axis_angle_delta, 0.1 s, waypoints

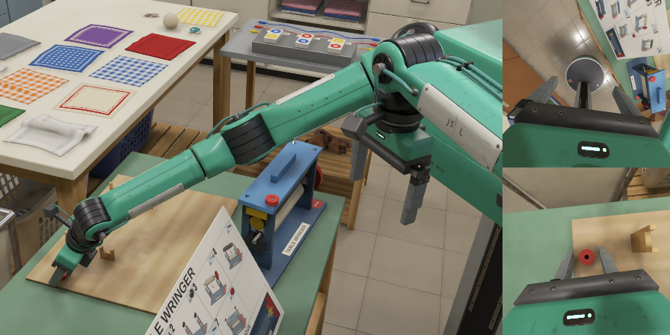R 822 -497 25, 38 -33 -87, -65 -76 0, 48. L 420 57 492, 0 0 -100, 0 -100 0, 110. Base. Camera 952 572 999, -42 -72 -55, -87 48 4

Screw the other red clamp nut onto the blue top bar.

right position: 0.0 0.1 0.0; rotation: 0.21 0.98 0.02 0.4
left position: 0.0 0.0 0.0; rotation: -0.58 -0.81 0.00 0.1
base: 0.0 0.0 0.0
